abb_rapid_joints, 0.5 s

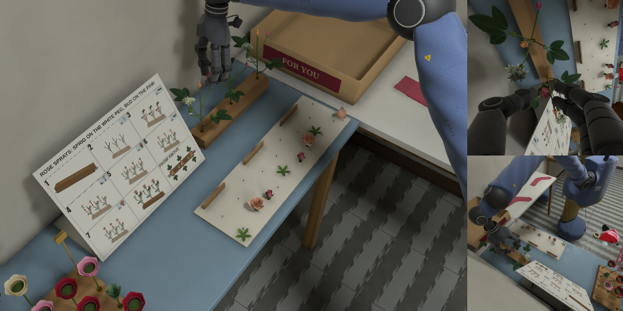R joints -7 134 -52 67 -21 71 -3, 429 -1062 231, 19 15 -97, -19 97 11, 26, tips 0 -25 176, 15 24 178, -15 24 178. Torso joints 473. Base. Camera 730 -60 1183, -22 -58 -78, -94 35 0
MoveAbsJ [-7.0,133.7,-52.0,67.1,-20.6,71.1,-2.7], vmax, fine, tool0;
g_MoveTo 26.4;
Set_thumb [0.0,-24.7,176.1];
Set_index [15.2,24.3,177.8];
Set_middle [-15.2,24.0,177.6];
Set_torso [472.7];
Set_base [0.0,0.0,0.0];

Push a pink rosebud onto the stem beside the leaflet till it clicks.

MoveAbsJ [-7.3,133.4,-51.8,66.6,-20.6,71.1,-2.6], vmax, fine, tool0;
g_MoveTo 13.1;
Set_thumb [0.0,-17.4,176.0];
Set_index [15.2,16.8,177.8];
Set_middle [-15.2,17.0,177.6];
